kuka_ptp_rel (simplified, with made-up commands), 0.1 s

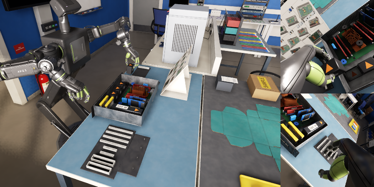R joints 85 106 -71 127 94 -63 8, 348 -399 191, 2 0 -100, 96 26 2, 47, tips 15 16 125, 24 78 126, 7 77 126, -10 40 66, -22 39 59. L joints 107 46 -98 122 75 -78 80, 436 126 167, -14 -6 -99, -99 1 14, 33, tips 16 -22 124, 24 -70 125, 6 -70 125, -10 -43 56, -22 -42 51. Torso joints 418. Base. Camera 860 -1035 745, -24 80 -56, 95 30 3

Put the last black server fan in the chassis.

R: PTP_REL {A1 -0.07, A2 0.03, A3 -0.14, A4 0.08, A5 -0.12, A6 0.18, A7 0.04}
R: GRIP(47.0)
L: PTP_REL {A1 -0.38, A2 -1.22, A3 -0.15, A4 1.10, A5 -0.46, A6 -0.14, A7 2.50}
L: GRIP(18.4)
SET_torso({t1 1.0})
